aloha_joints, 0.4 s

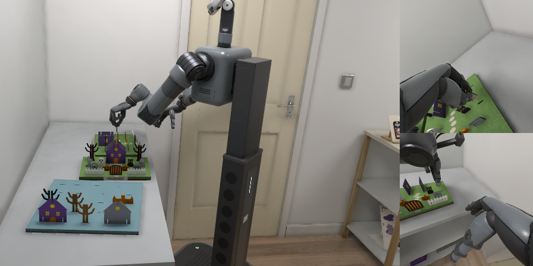R joints 26 72 -59 114 -135 27 -108, 430 -110 77, -10 52 -85, 99 2 -10, 96, tips 17 -13 122, 29 106 123, 6 107 125, -18 107 121. L joints 33 15 -51 82 -6 -96 97, 599 91 90, 4 5 -100, -71 -70 -7, 0, tips 17 -39 123, 24 -54 124, 6 -51 124, -14 -42 56. Torso joints 807. Base. Camera -811 1639 764, 47 -82 -32, -85 -52 9
[0.574, 0.266, -0.894, 1.424, -0.100, -1.674, 1.687, 0.00, 0.017, -0.039, 0.123, 0.024, -0.054, 0.124, 0.006, -0.051, 0.124, -0.014, -0.042, 0.056, 0.453, 1.250, -1.029, 1.995, -2.357, 0.470, -1.879, 1.00, 0.017, -0.013, 0.122, 0.029, 0.106, 0.123, 0.006, 0.107, 0.125, -0.018, 0.107, 0.121, 0.807, 0.000, 0.000, 0.000]

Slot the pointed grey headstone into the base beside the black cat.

[0.573, 0.251, -0.917, 1.371, -0.101, -1.633, 1.717, 0.00, 0.021, -0.066, 0.110, 0.023, -0.040, 0.118, 0.006, -0.035, 0.114, -0.014, -0.043, 0.056, 0.453, 1.251, -1.030, 1.995, -2.355, 0.469, -1.880, 1.00, 0.017, -0.013, 0.122, 0.029, 0.106, 0.124, 0.006, 0.107, 0.125, -0.018, 0.107, 0.121, 0.807, 0.000, 0.000, 0.000]
